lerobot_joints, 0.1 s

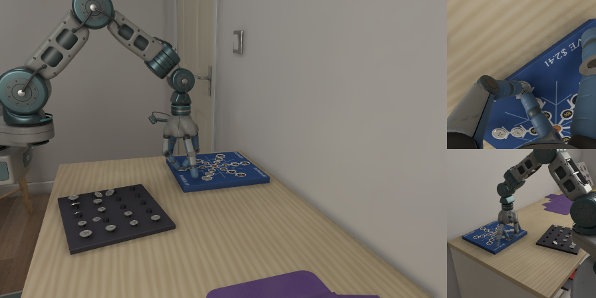R joints 32 -30 33 102 0 45 -6, 604 -97 39, 0 0 -100, 100 9 0, 5, tips 0 -12 157, 109 0 149, 0 13 157, -108 0 150. Torso joints 547. Base. Camera 321 -1077 403, 38 88 -29, 92 -39 3
{"j1.pos": 31.6, "j2.pos": -30.0, "j3.pos": 33.4, "j4.pos": 101.7, "j5.pos": -0.1, "j6.pos": 44.9, "j7.pos": -6.4, "grip.pos": 3, "thumb_x.pos": 0.0, "thumb_y.pos": -11.9, "thumb_z.pos": 156.9, "index_x.pos": 109.2, "index_y.pos": 0.0, "index_z.pos": 149.3, "middle_x.pos": 0.0, "middle_y.pos": 12.5, "middle_z.pos": 157.2, "ring_x.pos": -108.1, "ring_y.pos": 0.0, "ring_z.pos": 150.3, "t1.pos": 547.2, "forward.pos": 0.0, "left.pos": 0.0, "turn_left.pos": 0.0}

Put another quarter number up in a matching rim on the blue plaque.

{"j1.pos": 31.6, "j2.pos": -30.0, "j3.pos": 33.4, "j4.pos": 101.6, "j5.pos": -0.1, "j6.pos": 44.9, "j7.pos": -6.4, "grip.pos": 8, "thumb_x.pos": 0.0, "thumb_y.pos": -16.2, "thumb_z.pos": 157.1, "index_x.pos": 121.4, "index_y.pos": 0.0, "index_z.pos": 139.9, "middle_x.pos": 0.0, "middle_y.pos": 15.9, "middle_z.pos": 157.5, "ring_x.pos": -122.0, "ring_y.pos": 0.0, "ring_z.pos": 139.8, "t1.pos": 547.2, "forward.pos": 0.1, "left.pos": 0.0, "turn_left.pos": 0.0}
